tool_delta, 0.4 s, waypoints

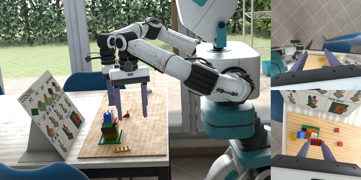R -140 571 1658, 1 100 1, 2 -1 100, 47. L -47 513 1326, 0 100 0, -99 0 -17, 76. Base. Camera 733, -2 30 95, 100 7 0

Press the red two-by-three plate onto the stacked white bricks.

R503495522500501505490 L500500500 B500500500
